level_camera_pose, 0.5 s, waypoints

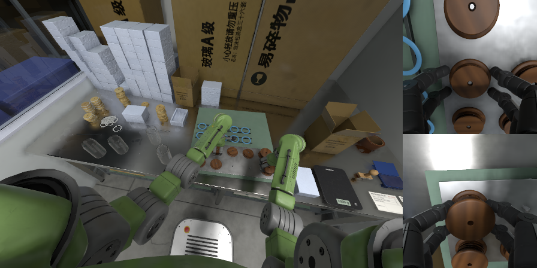R 378 720 312, 0 100 1, -99 0 14, 42, tips 19 -29 146, 18 29 146, -18 30 146, -18 -29 146. L 100 731 447, 0 100 0, -13 0 -99, 58, tips 18 37 146, 18 -37 146, -18 -37 146, -18 37 146. Base. Camera 1523, 0 79 61, 100 0 0
R594680328500600501401500514042t500500500i500500500m500500500r500500500 L525683362500600500487500401058t500500500i500500500m500500500r500500500 B500500500

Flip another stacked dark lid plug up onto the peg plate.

R584667333478598504403478513027t500508498i500489498m500487497r500512497 L523668362516599498487500401058m500499500r500501500
